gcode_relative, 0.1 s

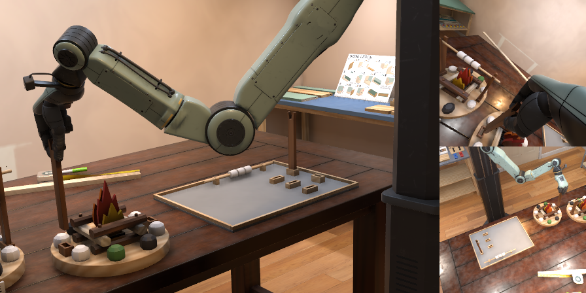R 563 428 1184, 1 -1 -100, 99 -13 2, 9, tips 20 36 148, 21 75 150, 8 54 76, -14 48 73. Base. Camera -618 1059 1504, 70 -67 -25, -70 -71 -5

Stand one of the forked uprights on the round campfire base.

G91 G1 X0.8 Y-0.5 Z-10.2 A0.0 B0.0 C0.0 S0.0
